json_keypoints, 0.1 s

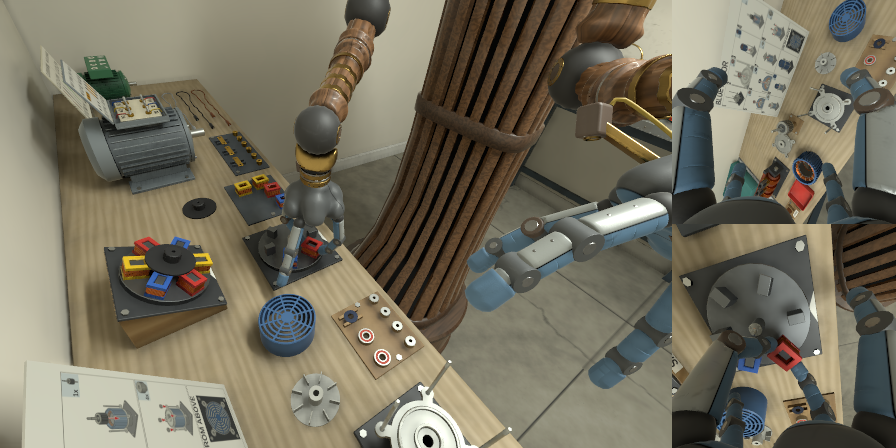R 541 20 53, 0 0 -100, -38 93 0, 35, tips 0 -27 178, 117 0 176, 0 27 178, -124 0 174. L 634 455 356, 61 -17 -77, -50 -84 -20, 195, tips 0 110 179, 110 0 179, 0 -110 179, -110 0 179. Base. Camera 877 418 590, -53 -52 -67, -75 66 8
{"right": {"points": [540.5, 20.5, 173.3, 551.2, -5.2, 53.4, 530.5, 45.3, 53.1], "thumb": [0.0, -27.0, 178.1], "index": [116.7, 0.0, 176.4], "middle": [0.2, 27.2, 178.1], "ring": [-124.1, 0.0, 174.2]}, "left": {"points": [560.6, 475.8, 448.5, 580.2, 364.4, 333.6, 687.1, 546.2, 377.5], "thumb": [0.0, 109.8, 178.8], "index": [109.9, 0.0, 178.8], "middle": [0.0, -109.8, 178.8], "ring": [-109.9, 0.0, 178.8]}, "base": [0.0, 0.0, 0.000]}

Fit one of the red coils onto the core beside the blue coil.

{"right": {"points": [541.1, 20.5, 167.7, 549.1, 1.7, 47.8, 534.0, 38.5, 47.6], "thumb": [0.0, -17.2, 173.1], "index": [116.3, 0.0, 176.6], "middle": [0.2, 12.6, 170.2], "ring": [-128.9, 0.0, 171.4]}, "left": {"points": [560.6, 475.8, 448.6, 580.1, 364.3, 333.7, 687.0, 546.1, 377.5]}, "base": [0.2, 0.2, 0.000]}
